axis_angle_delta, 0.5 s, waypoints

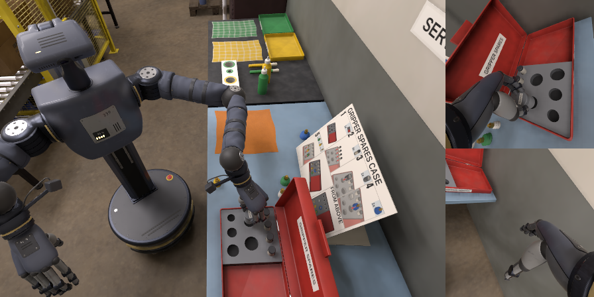R 515 -250 239, 0 0 -100, 100 0 0, 96, tips 15 -12 123, 21 106 124, 4 106 125, -13 107 122, -28 104 102. L 656 240 92, -1 0 -100, -100 -7 1, 29, tips 15 -24 125, 23 -69 125, 6 -68 126, -10 -43 56, -22 -42 51. Base. Camera 897 -18 880, -52 35 -78, 60 80 -4

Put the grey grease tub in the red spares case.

right position: 0.0 0.0 0.0
left position: 0.1 -0.1 -0.8; rotation: -0.23 -0.93 0.28 0.3; gripper: 1.5; thumb: 0.1 -1.7 -0.4; index: -0.1 0.8 -0.2; middle: 0.0 1.0 -0.3; ring: 0.0 0.0 0.0; little: 0.0 0.0 0.0
base: 0.0 0.0 0.0
